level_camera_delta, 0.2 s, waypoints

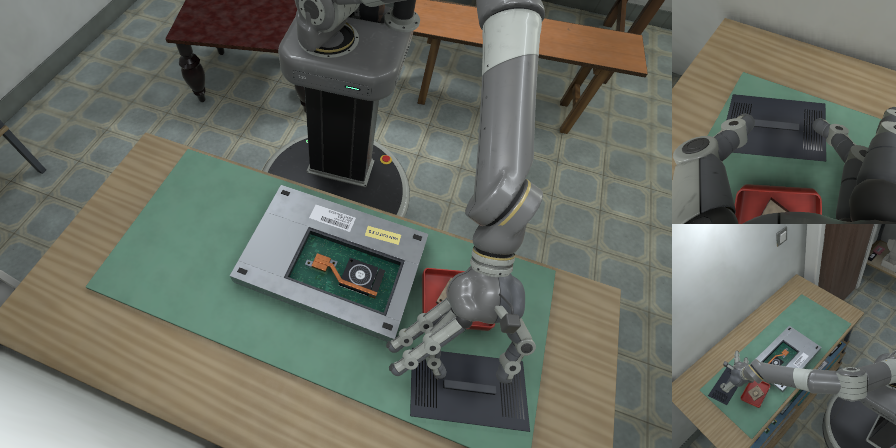R 229 706 148, -5 75 -66, -100 0 7, 81, tips 0 -53 176, 30 125 156, 0 51 178, -30 125 157. Camera 793, 1 86 51, 100 -1 0

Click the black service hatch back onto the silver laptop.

R510520492499502500501t500500500i500500500m500500500r500500500
